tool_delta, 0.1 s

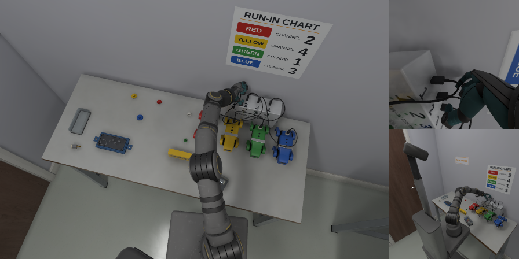R 216 1058 597, 67 74 -4, 30 -22 93, 26, tips 12 13 91, 13 66 91, 6 36 60. Base. Camera 1245, 0 92 38, 100 0 0

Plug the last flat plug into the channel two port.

R477486452498494500501t501498500i500502500m500500502 B500500500
